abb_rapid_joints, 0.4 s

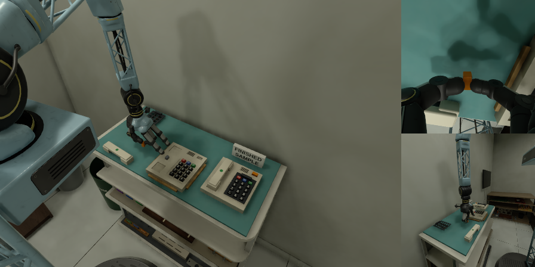R joints -15 74 -4 106 57 1 46, 588 89 58, 1 -6 -100, 2 -100 6, 7, tips 0 -17 158, 30 113 166, 0 13 160, -30 113 167. Torso joints 904. Base. Camera -98 -452 896, 69 25 -68, 37 -93 3
MoveAbsJ [-15.4,73.7,-4.4,106.2,57.2,1.2,45.6], vmax, fine, tool0;
g_MoveTo 6.9;
Set_thumb [0.0,-17.3,157.8];
Set_index [30.3,113.5,165.8];
Set_middle [0.0,12.9,159.9];
Set_ring [-30.3,112.7,166.9];
Set_torso [904.5];
Set_base [0.0,0.0,0.0];

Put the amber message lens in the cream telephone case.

MoveAbsJ [-0.5,72.2,-1.2,107.9,35.4,-2.0,24.3], vmax, fine, tool0;
g_MoveTo 4.6;
Set_thumb [0.0,-16.8,157.3];
Set_index [30.3,113.4,165.9];
Set_middle [0.0,11.2,159.0];
Set_ring [-30.3,118.3,162.0];
